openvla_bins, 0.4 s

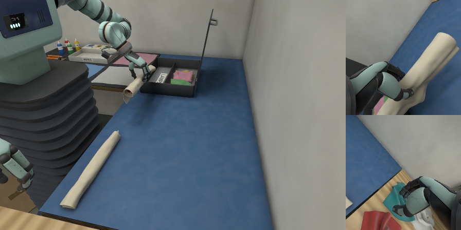R -267 108 339, 0 81 58, 99 9 -13, 29, tips 12 19 105, 18 60 105, 3 60 105. L -139 -156 852, 0 74 67, -98 -14 14, 23, tips 13 -22 104, 18 -57 105, 3 -57 105. Base. Camera 527, 0 -81 -58

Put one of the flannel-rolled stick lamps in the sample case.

128 128 128 128 128 128 92 128 128 128 128 128 128 128 128 128 142 111 145 131 126 129 26 128 128 128 128 128 128 128 128 128 128 128 128
